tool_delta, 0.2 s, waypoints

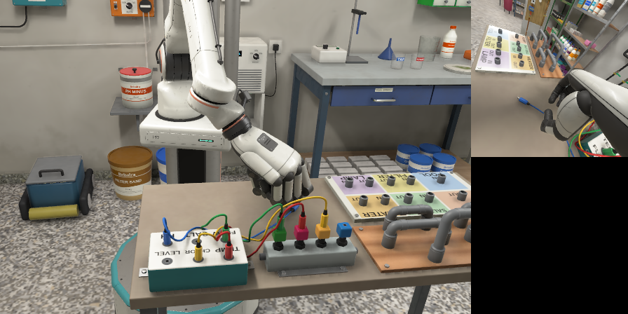R 116 488 786, 12 99 13, 87 -4 -48, 7, tips 24 47 155, 25 87 156, 9 62 105, -14 57 94, -30 56 85. Base. Camera 547, 1 43 90, 100 -3 0

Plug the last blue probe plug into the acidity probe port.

R520507518503515505499t500500500i500500500m500500500r500501499l500500500
